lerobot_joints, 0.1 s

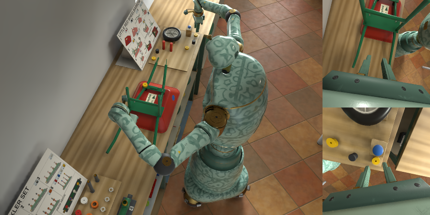R joints 95 86 -100 59 -111 94 -82, 366 -703 897, -1 1 -100, 45 -89 -1, 36. L joints 104 66 -77 99 -102 112 -89, 474 296 1086, 0 -42 -91, -100 0 0, 30. Torso joints 292. Base. Camera 63 1087 2391, 18 -57 -80, -95 -30 0
{"right_j1.pos": 95.3, "right_j2.pos": 85.7, "right_j3.pos": -100.1, "right_j4.pos": 59.3, "right_j5.pos": -110.9, "right_j6.pos": 93.8, "right_j7.pos": -81.8, "right_grip.pos": 33, "left_j1.pos": 103.8, "left_j2.pos": 65.8, "left_j3.pos": -77.0, "left_j4.pos": 99.1, "left_j5.pos": -101.5, "left_j6.pos": 112.4, "left_j7.pos": -89.4, "left_grip.pos": 28, "t1.pos": 292.1, "forward.pos": 0.0, "left.pos": 0.0, "turn_left.pos": 0.0}

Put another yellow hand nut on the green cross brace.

{"right_j1.pos": 90.5, "right_j2.pos": 84.5, "right_j3.pos": -101.2, "right_j4.pos": 58.5, "right_j5.pos": -105.0, "right_j6.pos": 86.5, "right_j7.pos": -79.1, "right_grip.pos": 33, "left_j1.pos": 103.8, "left_j2.pos": 65.8, "left_j3.pos": -77.0, "left_j4.pos": 99.2, "left_j5.pos": -101.5, "left_j6.pos": 112.4, "left_j7.pos": -89.4, "left_grip.pos": 28, "t1.pos": 292.2, "forward.pos": 0.0, "left.pos": -0.2, "turn_left.pos": 0.0}
